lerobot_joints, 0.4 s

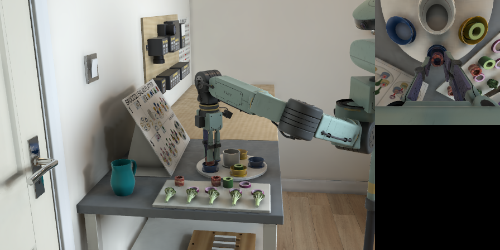R joints -55 108 77 102 69 98 97, 696 2 71, 0 0 -100, -53 85 0, 29. Torso joints 534. Base. Camera 647 1368 545, 9 -96 -26, -100 -8 -3
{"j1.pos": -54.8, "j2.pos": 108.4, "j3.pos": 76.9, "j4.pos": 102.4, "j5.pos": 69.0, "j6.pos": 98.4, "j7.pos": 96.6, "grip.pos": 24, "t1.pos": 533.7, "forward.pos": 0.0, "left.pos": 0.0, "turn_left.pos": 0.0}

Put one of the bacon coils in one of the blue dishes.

{"j1.pos": -55.1, "j2.pos": 107.3, "j3.pos": 78.1, "j4.pos": 103.8, "j5.pos": 70.3, "j6.pos": 97.1, "j7.pos": 96.2, "grip.pos": 21, "t1.pos": 533.7, "forward.pos": 0.0, "left.pos": 0.0, "turn_left.pos": 0.0}
